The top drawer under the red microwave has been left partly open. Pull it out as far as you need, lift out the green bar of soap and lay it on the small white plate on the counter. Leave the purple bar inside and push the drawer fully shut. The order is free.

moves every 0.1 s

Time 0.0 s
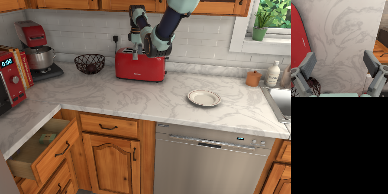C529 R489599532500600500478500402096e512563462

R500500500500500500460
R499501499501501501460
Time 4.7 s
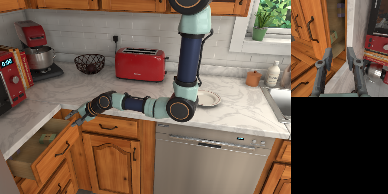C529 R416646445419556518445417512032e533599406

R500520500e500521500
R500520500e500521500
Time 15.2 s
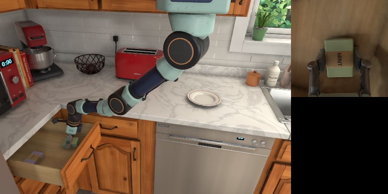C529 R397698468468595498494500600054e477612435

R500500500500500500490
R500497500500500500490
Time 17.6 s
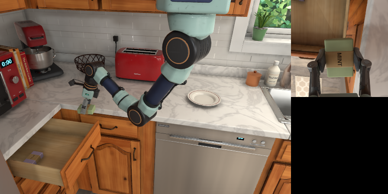C529 R425649480468594505510498599054e497625433

R546474520502510500500
R548476520503511502500
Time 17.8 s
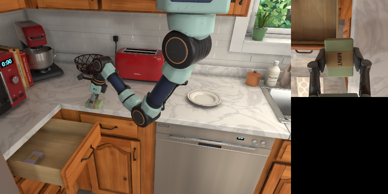C529 R435643484467594509518497598054e501627434

R549478520505512504500
R550481519507513506500
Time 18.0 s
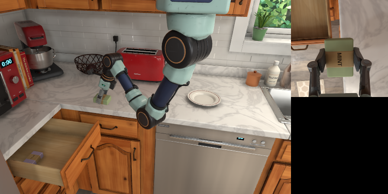C529 R443640487465593514525495597054e506629433

R552485518507514505500
R555489517505515504500
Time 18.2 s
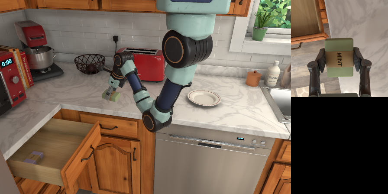C529 R454636491463590522535491593054e512631430

R554494515503515502500
R556498514503516501500
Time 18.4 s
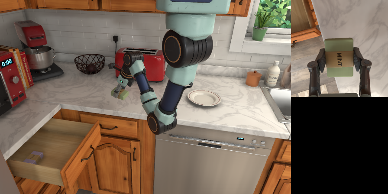C529 R465635494463589528545490589054e517633428

R557500514502517501500
R557500514501517500500
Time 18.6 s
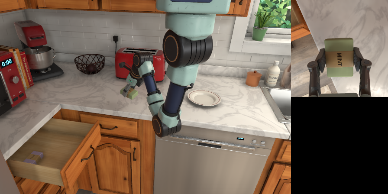C529 R480635497467588535558490581054e522634425

R555500514501517500500
R556500513501518500500
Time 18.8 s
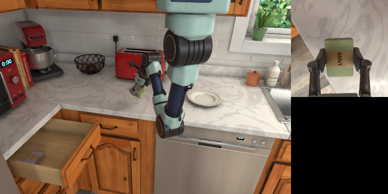C529 R489635500470587538565490575054e525635423

R556500513500519499500
R558500514500519499500
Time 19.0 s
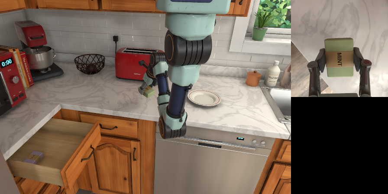C529 R504635503476587543577490563054e528635422

R558500514500519499500
R557501513500518500500
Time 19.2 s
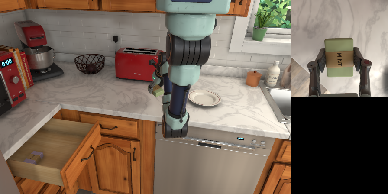C529 R516635506482587545584490553054e530635423

R556501513499518500500
R558501512499518499500
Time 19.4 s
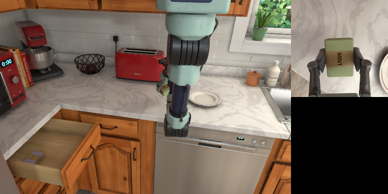C529 R528635508487588546591491542054e532635424

R557501511498517499500
R557502510498517500500
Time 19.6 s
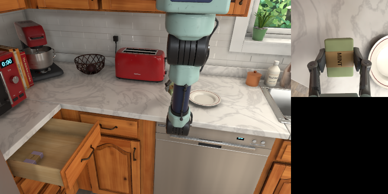C529 R540635510492588546595492531054e534635426

R557502510498516500500
R558503509497516500500
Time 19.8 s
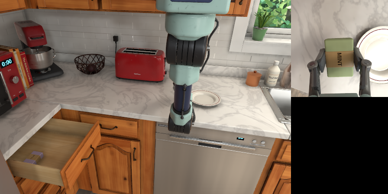C529 R552636512497589545598493520054e537634429

R558503509496516501500
R558503509496515501500
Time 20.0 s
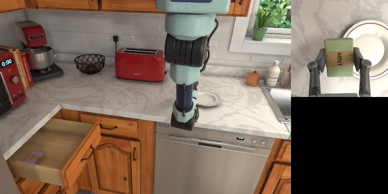C529 R565637514500590543600495509054e541632433

R556503508496514501500
R553503507495513501500
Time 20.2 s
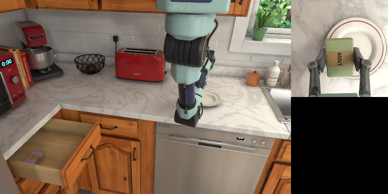C529 R576638516503592539600497499054e546630437

R542502505496510502500
R527501503497506501500
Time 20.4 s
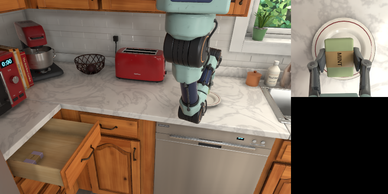C529 R584638517504593536600499493054e550628440

R513501501498503500500
R504500501
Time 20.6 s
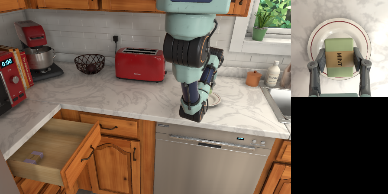C529 R586638517505593535600498491054e552627441

hold
hold
R500505501499500501500
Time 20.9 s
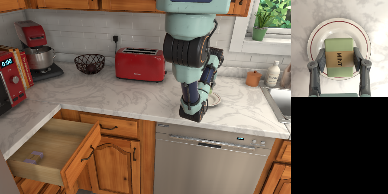C529 R586639517505593535600498491054e552627441

R500512501
R500520501498499501500
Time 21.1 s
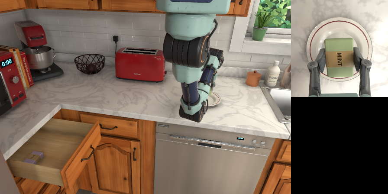C529 R586641517504594534600499491054e551627441

R499526500497499501500
R499524500
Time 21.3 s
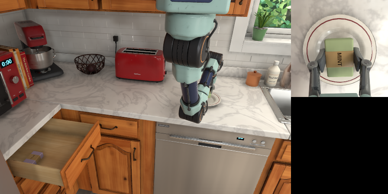C529 R586647517503595532600500492054e551628440

R500518500
R500512500500500500500
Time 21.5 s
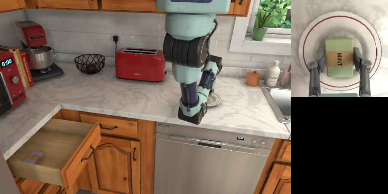C529 R586651517503595532600500492054e550628439

R500509500
R500505500
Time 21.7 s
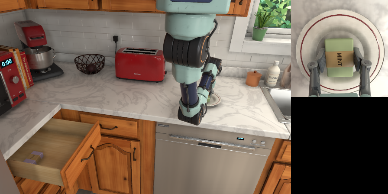C529 R586653517502595531600500492054e550629438

hold
hold
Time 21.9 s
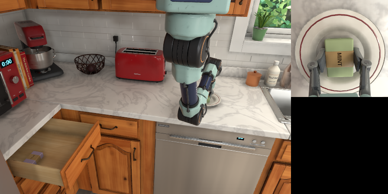C529 R586653517502595532600500492054e550629438

R500500500500500500524
R500498500
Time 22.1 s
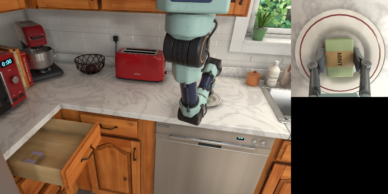C529 R586653517502595532600500492056e550629438

R500491500
R499482499502500499500
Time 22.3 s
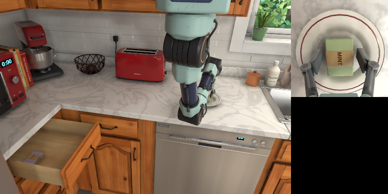C529 R586652517502595531600500492078e550629439

R491470496504500498500
R480465491506498498500
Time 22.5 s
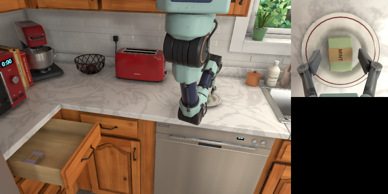C529 R585645516504594534600499492078e549629439

R466475485506495498500
R455491478506493498500
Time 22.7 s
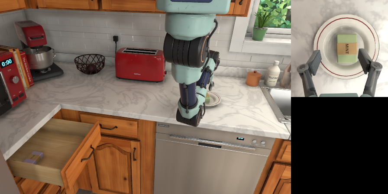C529 R581640515505592538600497494078e547630436

R448499475505491499500
R448502475503490501500
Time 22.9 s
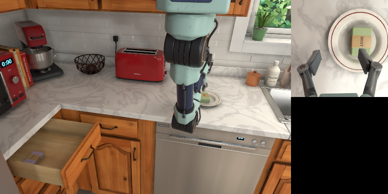C529 R567639508504590543600495501078e541634428

R448502476502489501500
R448503474501488501500
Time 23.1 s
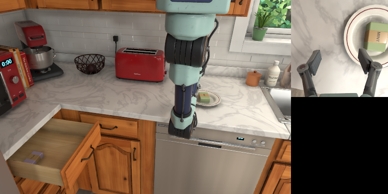C529 R556639503500589545600495509078e536635421

R447503474500487502500
R447503475500486502500
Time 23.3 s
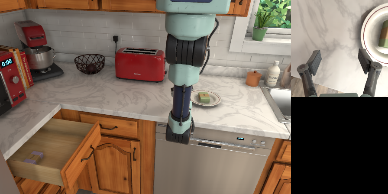C529 R545639497496589545598496517078e533636414

R447504475499485502500
R448504475498484503500
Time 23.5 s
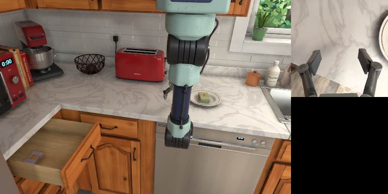C529 R537640494492589545597496525078e531637408

R447504475498482503500
R448505475498481502500
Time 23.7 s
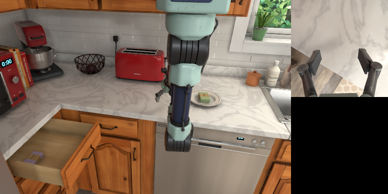C529 R523641487484589542592498539078e531637403

R447506475498481502500
R446505475499480503500
